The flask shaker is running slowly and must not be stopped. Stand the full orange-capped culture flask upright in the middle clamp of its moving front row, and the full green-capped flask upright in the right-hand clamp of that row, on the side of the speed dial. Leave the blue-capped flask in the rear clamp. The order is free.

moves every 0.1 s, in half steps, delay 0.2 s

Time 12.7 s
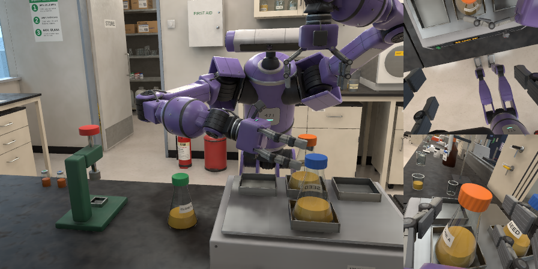C516 R563574452584517449449492414102e455562547 L579539482500600500402500519128e652498520

R429496539
R421496545500506500500
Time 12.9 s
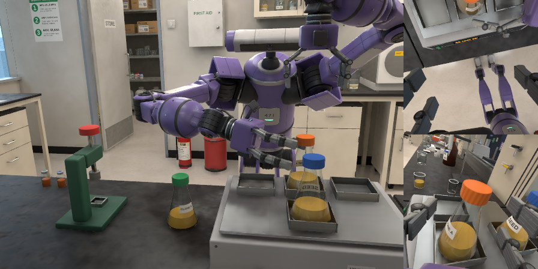C516 R557574455584517449449492414104e451563552 L579539482500600500402500519128e652498520

R419500547500512500500
R419508541500522500500
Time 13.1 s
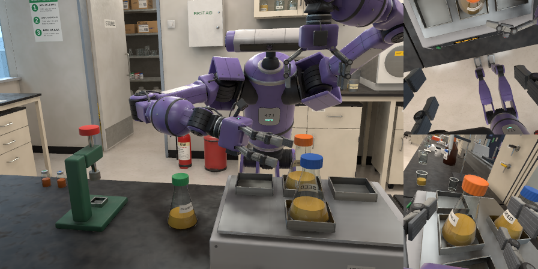C516 R549574460583517447447492415104e446563560 L579539482500600500402500519128e652498520

R424518533500530500500
R432522527500534500500
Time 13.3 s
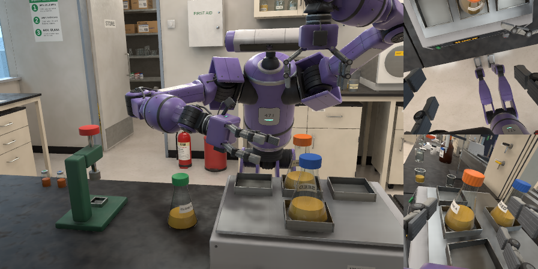C516 R540574465578518440441492420104e441560569 L579539482500600500402500519128e652498520

R438522523500534500500
R436522521500534500500
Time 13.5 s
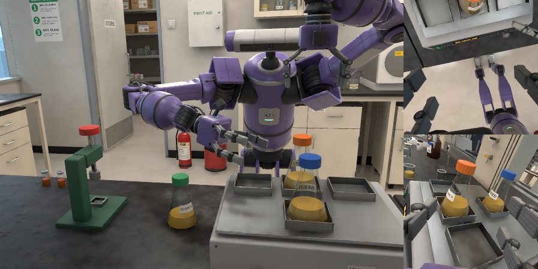C516 R532577468570518431431492428104e438553576 L579539482500600500402500519128e652498520

R432524521500534500500
R428524523500536500500
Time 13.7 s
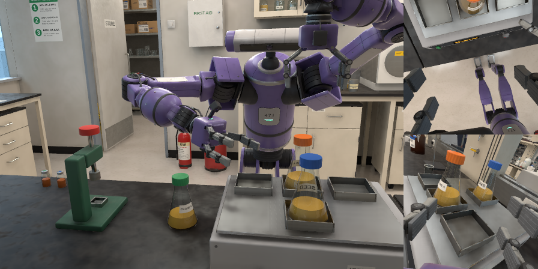C516 R525579470560517422422492438104e437546581 L579539482500600500402500519128e651498520

R428524523500536500500
R430524523500536500500
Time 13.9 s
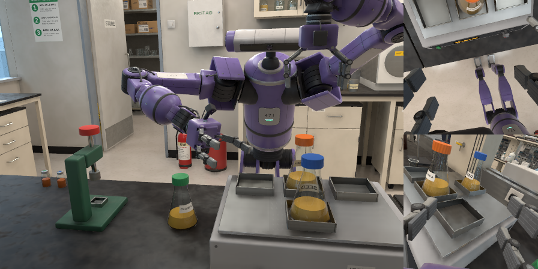C516 R517582473549517415414492449104e436542586 L579539482500600500402500519128e651498520

R432526523502536500500
R432524523502534500500
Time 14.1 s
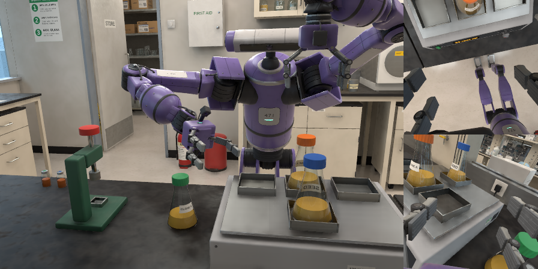C516 R509584475537517409408492461104e435540590 L579539482500600500402500519128e652498520

R432524523500534500500
R436522523500534500500
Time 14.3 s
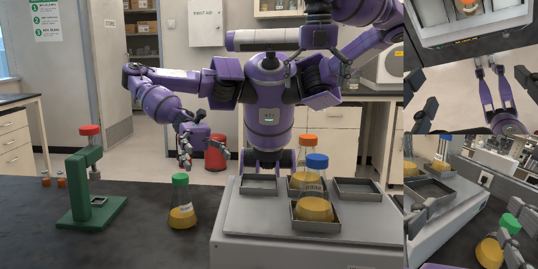C516 R502587478525518405404492474104e435539593 L579539482500600500402500519128e652498520

R442520521500530500500
R454516515500524500500
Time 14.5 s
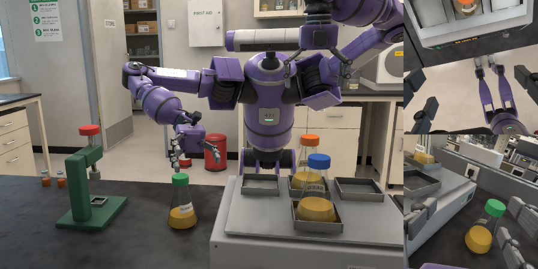C516 R494589481512517402401492486104e435539595 L579539482500600500402500519128e652498520

R466512512500518500500
R482506506500510500500
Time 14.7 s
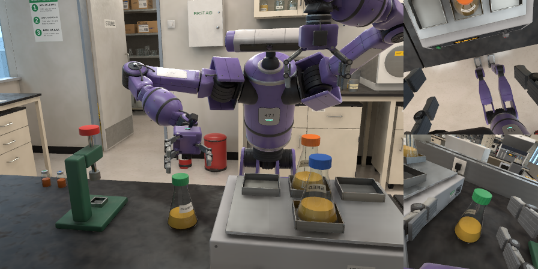C516 R489591483503517402400492496104e435539595 L579539482500600500402500519128e652498520

hold
hold
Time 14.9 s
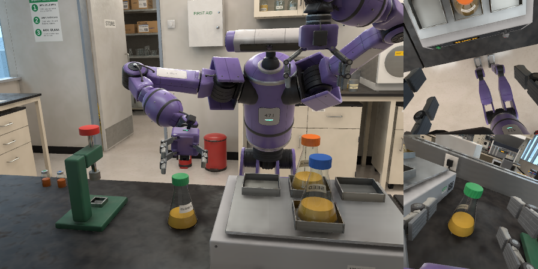C516 R487592483499517402400492500104e435540596 L579539482500600500402500519128e652498520

hold
hold
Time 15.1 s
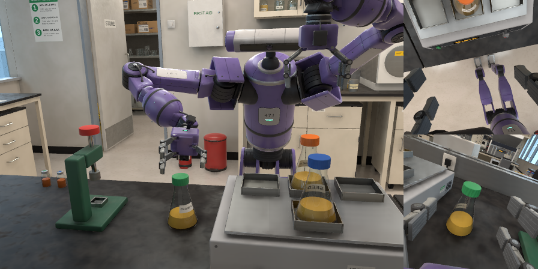C516 R487592483499517402400492500104e435540595 L579539482500600500402500519128e652498520

hold
hold
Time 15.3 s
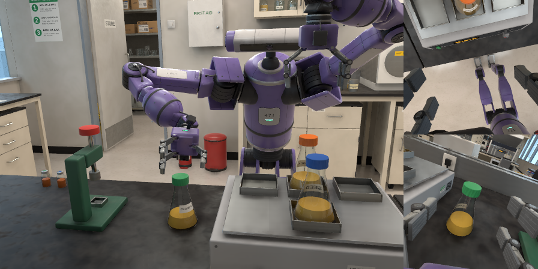C516 R487592483499517402400492500104e435540595 L579539482500600500402500519128e652498520

hold
R500510474500500500480
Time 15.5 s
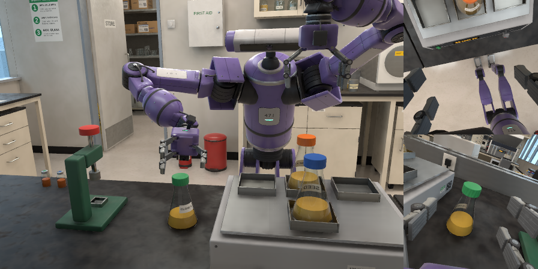C516 R487592483499517402400492500104e435540595 L579539482500600500402500519128e652498520

R499518446
R499524430
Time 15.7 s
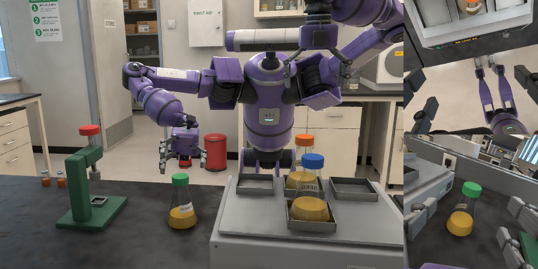C516 R487592481499517402400492500104e435541594 L579539482500600500402500519128e652498520

R497526428
R499524432
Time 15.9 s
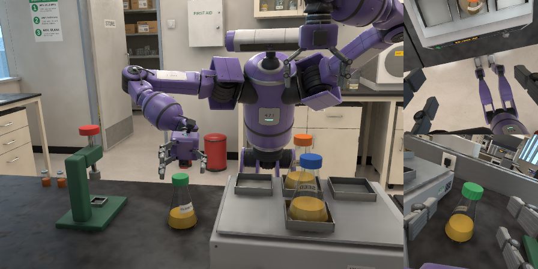C516 R487595474499517402400492500092e435545588 L579539482500600500402500519128e652498520

R499520440
R499516454
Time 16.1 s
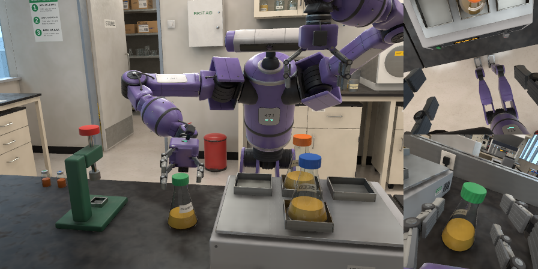C516 R486598466499517402400492500084e436549582 L579539482500600500402500519128e652498520

R498512466
R498506482
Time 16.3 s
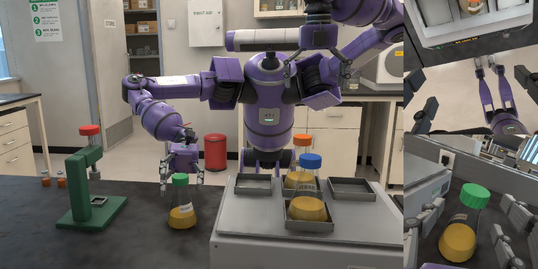C516 R486600461499517402400492500084e437552578 L579539482500600500402500519128e652498520

R500502496
hold
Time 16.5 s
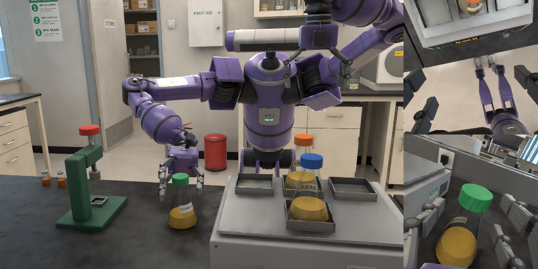C516 R486600458499517402400492500084e438553577 L579539482500600500402500519128e652498520

hold
hold
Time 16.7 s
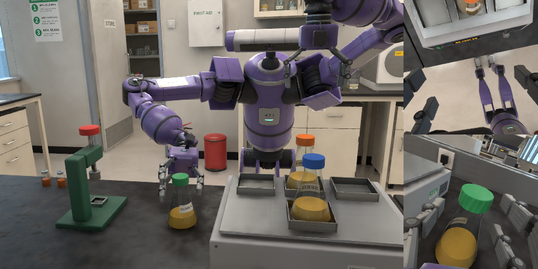C516 R486600458499517402400492500084e438553577 L579539482500600500402500519128e652498520

hold
hold
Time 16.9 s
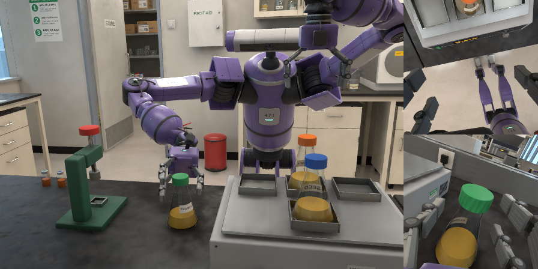C516 R486600458499517402400492500084e438553577 L579539482500600500402500519128e652498520

hold
hold
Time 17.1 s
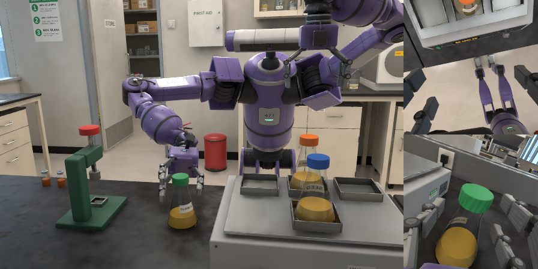C516 R486600458499517402400492500084e438553577 L579539482500600500402500519128e652498520

hold
R500500500500500500460
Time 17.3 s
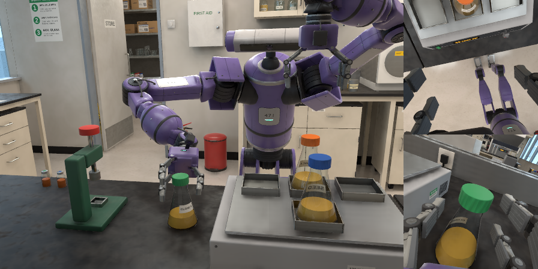C516 R486600458499517402400492500084e438553577 L579539482500600500402500519128e652498520

R500500500500500500460
R500500500500500500460
hold
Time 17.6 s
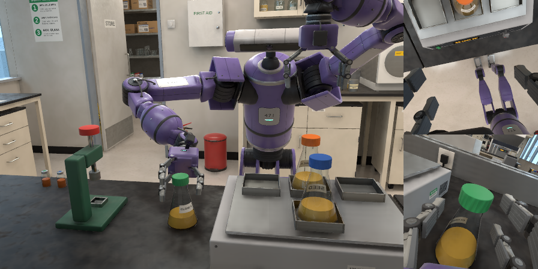C516 R486600458499517402400492500084e438553577 L579539482500600500402500519128e652498520

hold
R500500500500500500460
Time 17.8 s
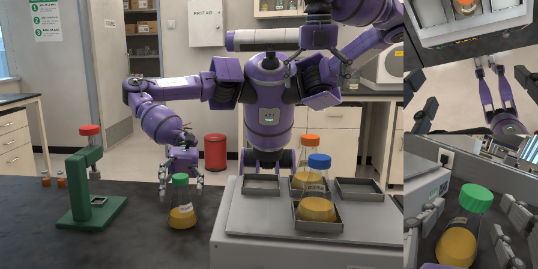C516 R486600458499517402400492500082e438553577 L579539482500600500402500519128e652498520

hold
hold
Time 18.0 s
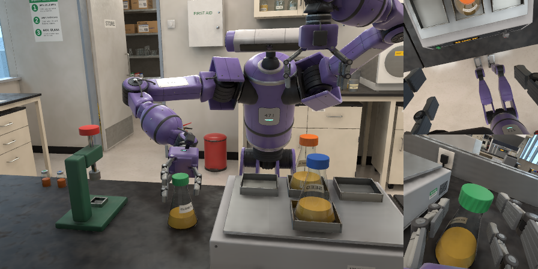C516 R486600458499517402400492500052e438553577 L579539482500600500402500519128e652498520

hold
R500500500500500500491
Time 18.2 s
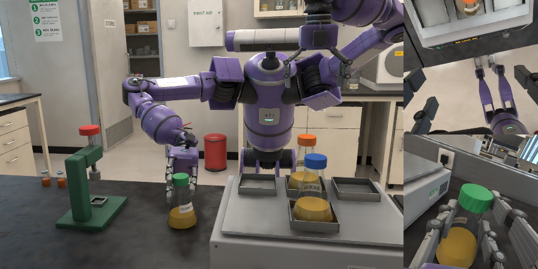C516 R486600458499517402400492500044e438553577 L579539482500600500402500519128e652498520

R500490500
R502470500
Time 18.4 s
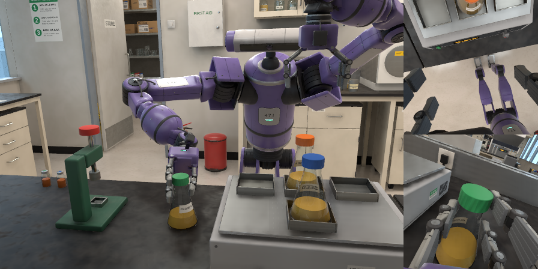C516 R486600458499517402400492500044e438553577 L579539482500600500402500519128e652498520

R506442500500498500500
R512420500500496500500e498454512
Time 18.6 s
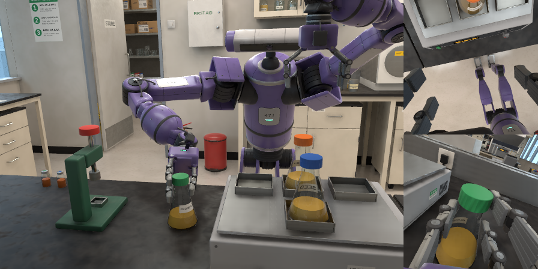C516 R486599458499518402400492500044e438551577 L579539482500600500402500519128e652498520

R522410500498494500500e502452512
R536410498498490500500
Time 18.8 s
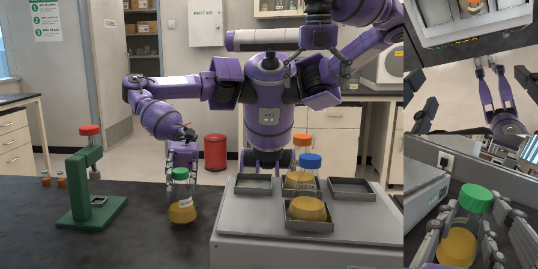C516 R487592458500518402400493499044e437547579 L579539482500600500402500519128e652498520

R550416497500486500500
R566424497500480500500
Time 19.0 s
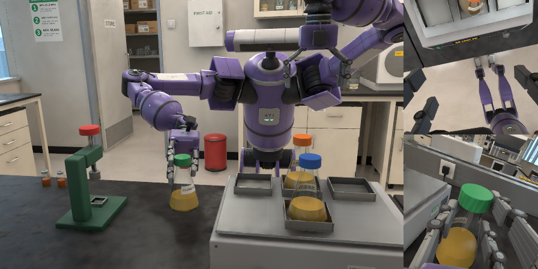C516 R490582458502518402400492497044e437542580 L579539482500600500402500519128e651498520

R578436499498476500500
R588452499498474500500
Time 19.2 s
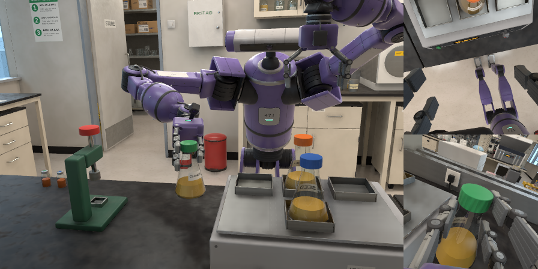C516 R496573458508518402401493491044e438539580 L579539482500600500402500519128e651498520

R594466497498472500500
R600478495500470500500
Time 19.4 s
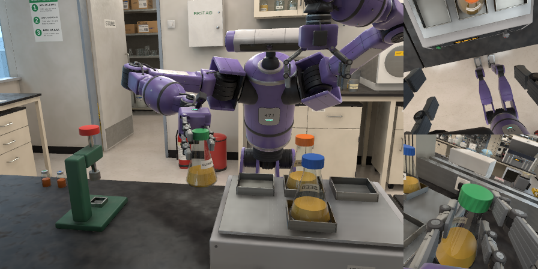C516 R505567458517517403402492481044e439538578 L579539482500600500402500519128e651498520

R596488497500472500500
R588496499500474500500
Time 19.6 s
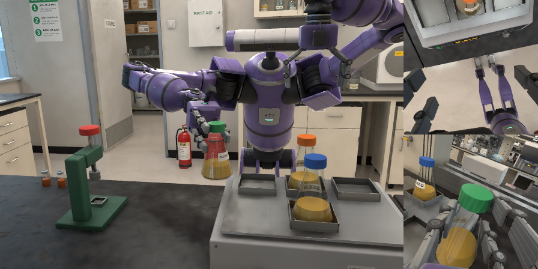C516 R516564458527517405405492471044e440538573 L579539482500600500402500519128e651498520

R574500499500478500500e514502464
R554502499500484500500e514500470
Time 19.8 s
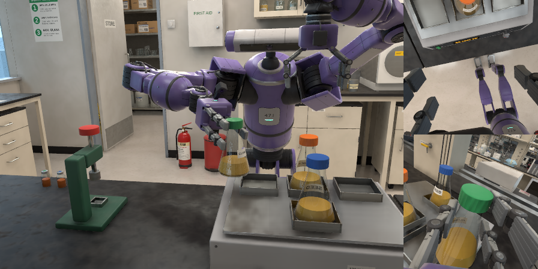C516 R526563457537517409408492461044e442538569 L579539482500600500402500519128e651498520

R534502500498490500500e508502482
R514502502
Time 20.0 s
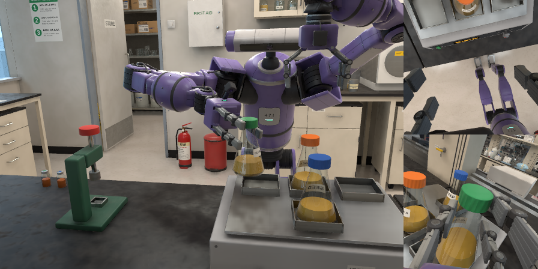C516 R534563457544517412411492454044e444538565 L579539482500600500402500519128e652498520

hold
hold
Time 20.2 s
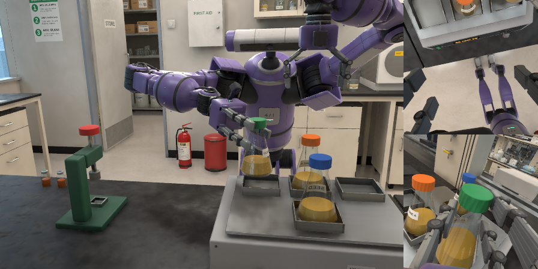C516 R537564457547517413413492452044e444539564 L579540482500600500402500519128e652498520

hold
hold
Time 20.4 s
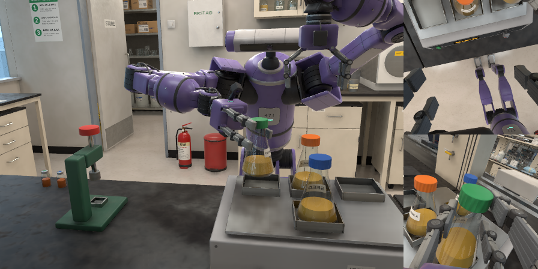C516 R537563457547517413413492452044e444538564 L579539482500600500402500519128e652498520

R500500500
hold
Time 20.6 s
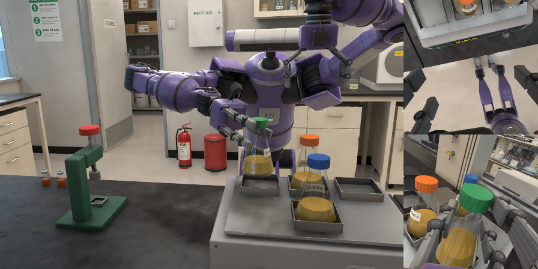C516 R537563457547517413413492452044e444538565 L579539482500600500402500519128e652498520

hold
hold
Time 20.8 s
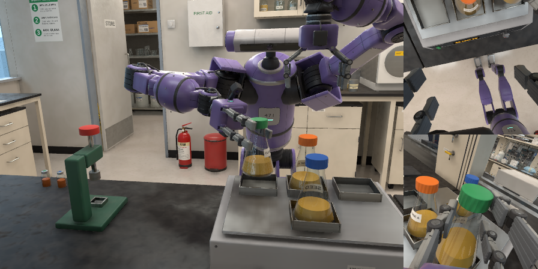C516 R536563457547517413413492452044e444538564 L579539482500600500402500519128e652498520

hold
hold
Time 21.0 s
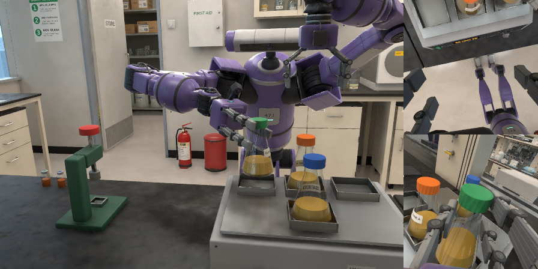C516 R536563457547517413413492452044e444538564 L579539482500600500402500519128e652498520

hold
hold
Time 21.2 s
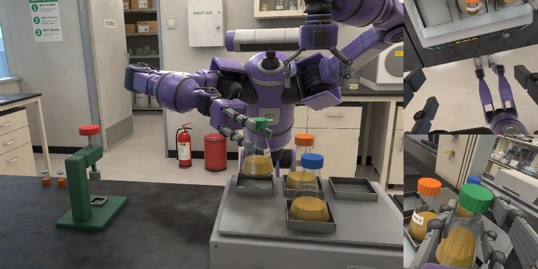C516 R537563457547517413413492452044e444538564 L579539482500600500402500519128e652498520

hold
hold
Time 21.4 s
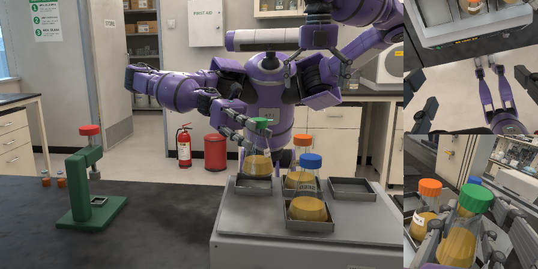C516 R537563457547517413413492452044e444538564 L579539482500600500402500519128e652498520

R502502500
R504504498
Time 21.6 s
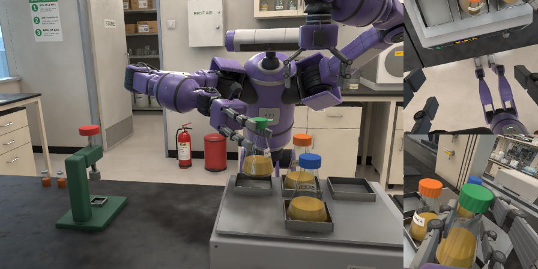C516 R537563457547517413413492452044e444538564 L579539482500600500402500519128e652498520

R506506498
R506506500502500500500
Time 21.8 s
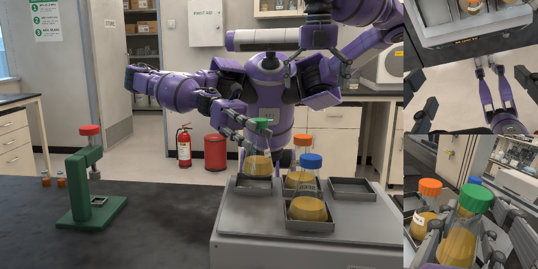C516 R537564457547517413413492452044e444539564 L579539482500600500402500519128e652498520

R506506500
R504506500
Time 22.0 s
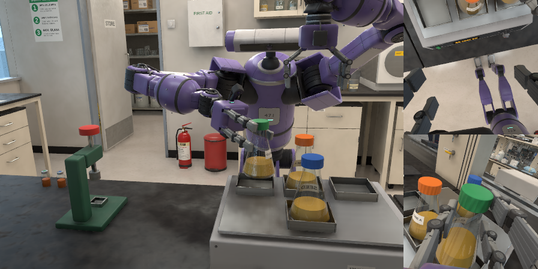C516 R538565457547517413413492452044e445539563 L579539482500600500402500519128e652498520

R504506500
R504506498
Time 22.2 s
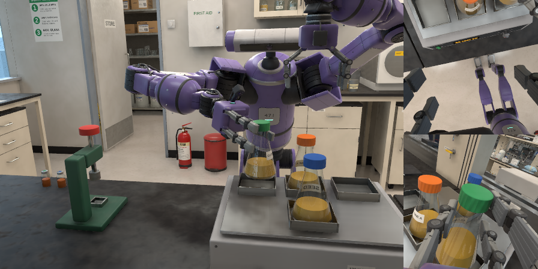C516 R538566457547518413413492452044e445539563 L579539482500600500402500519128e652498520

R504512500
R502516500
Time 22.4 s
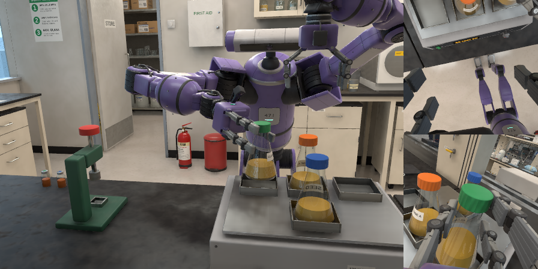C516 R539566457547518413413492452044e445540562 L579539482500600500402500519128e652498520

R500518500
R500518500
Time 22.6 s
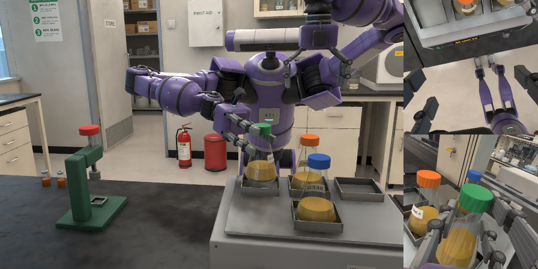C516 R539568457547518413413492452044e445541562 L579539482500600500402500519128e652498520

R500518500
R498516500
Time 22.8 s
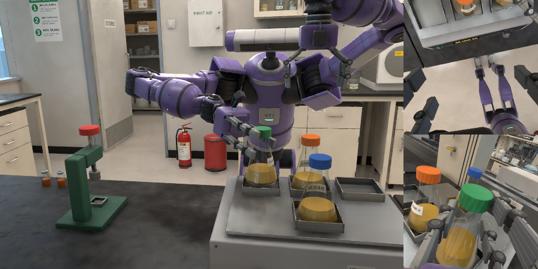C516 R539570457547518413413492452044e445543562 L579539482500600500402500519128e652498520

R494512502
R492508502
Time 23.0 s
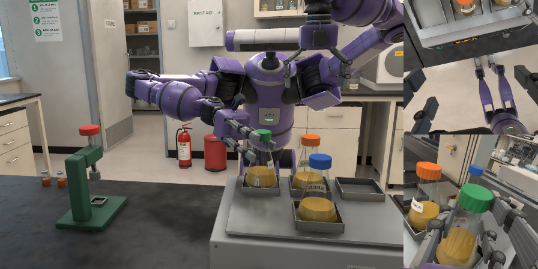C516 R539572457547518413413492452044e445544561 L579539482500600500402500519128e652498520

R490506502
R490504502
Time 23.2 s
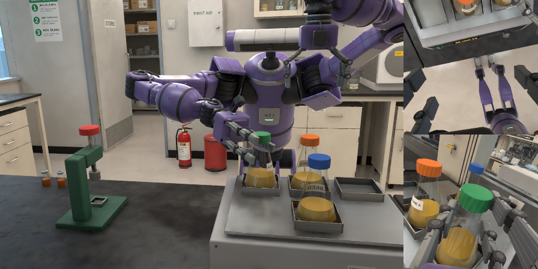C516 R538573457547518413413492452044e444545562 L579539482500600500402500519128e652498520

R490502502
R490502502
